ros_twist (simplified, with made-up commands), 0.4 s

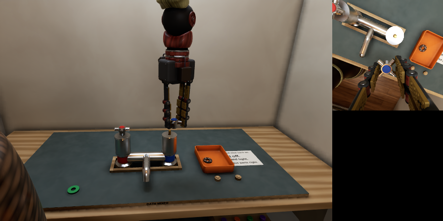R 560 -240 212, 1 -1 -100, 63 -77 1, 35. Base. Camera -3 -287 448, 93 12 -34, 14 -99 3

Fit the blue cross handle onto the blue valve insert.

twist: {linear: {x: 0.126, y: 0.041, z: 0.021}, angular: {x: 0.00, y: 0.01, z: 0.62}}
gripper: {position: 0.000}
cmd_vel: {linear: {x: 0.000, y: 0.000}, angular: {z: 0.000}}
